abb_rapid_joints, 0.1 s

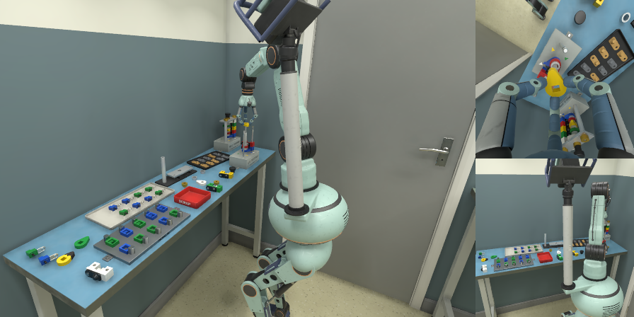R joints 40 5 101 7 68 -46, 326 -262 239, -1 1 -100, 100 6 -1, 30, tips 0 -22 146, 21 12 146, -20 11 146. Torso joints 244. Base. Camera -302 1072 597, 42 -83 -36, -89 -46 3
MoveAbsJ [40.0,5.0,101.4,6.8,67.6,-45.5], vmax, fine, tool0;
g_MoveTo 30.3;
Set_thumb [0.0,-22.3,145.7];
Set_index [21.3,11.7,145.8];
Set_middle [-19.9,11.5,145.6];
Set_torso [243.9];
Set_base [0.0,0.0,0.0];

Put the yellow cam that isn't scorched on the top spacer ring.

MoveAbsJ [40.0,5.3,102.1,6.9,66.6,-45.6], vmax, fine, tool0;
g_MoveTo 15.3;
Set_thumb [0.0,-9.3,139.7];
Set_index [1.3,0.7,134.8];
Set_middle [-1.2,3.0,136.5];
Set_base [0.0,0.1,0.0];
